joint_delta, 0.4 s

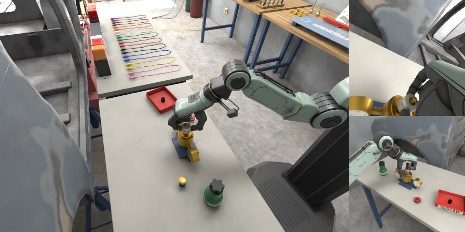R joints 27 22 96 0 -80 -1, 660 -268 105, 3 -2 -100, 90 -44 4, 13, tips 23 33 129, 24 77 131, 8 54 76, -14 51 67. Torso joints 705. Camera 879 115 642, -28 -63 -73, -91 41 0

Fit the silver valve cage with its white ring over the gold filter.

R500495491500514500487t501509496i502489495m500500500r500500500
